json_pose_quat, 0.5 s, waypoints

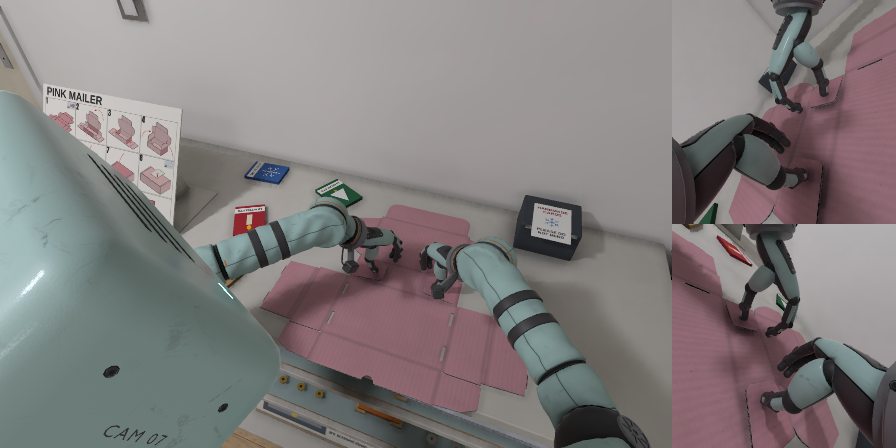R 647 -113 27, 13 11 -99, 75 63 17, 35, tips 16 16 105, 18 64 105, 3 64 105. L 648 -12 27, 13 -11 -99, -75 63 -17, 35, tips 16 -16 105, 18 -64 105, 3 -64 105. Base. Camera 41 -171 691, 68 30 -67, 38 -92 -3
{"right": {"position": [0.647, -0.113, 0.027], "rotation": [0.036, 0.421, 0.903, 0.078], "gripper": 0.035, "thumb": [0.016, 0.016, 0.105], "index": [0.018, 0.064, 0.105], "middle": [0.003, 0.064, 0.105]}, "left": {"position": [0.648, -0.012, 0.027], "rotation": [0.036, -0.420, 0.903, -0.077], "gripper": 0.035, "thumb": [0.016, -0.016, 0.105], "index": [0.018, -0.064, 0.105], "middle": [0.003, -0.064, 0.105]}, "base": [0.000, 0.000, 0.000]}

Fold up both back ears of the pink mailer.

{"right": {"position": [0.648, -0.116, 0.038], "gripper": 0.038, "thumb": [0.011, 0.013, 0.105]}, "left": {"position": [0.648, -0.008, 0.037], "rotation": [0.037, -0.421, 0.903, -0.076], "gripper": 0.039, "thumb": [0.011, -0.013, 0.105], "index": [0.018, -0.064, 0.104]}}
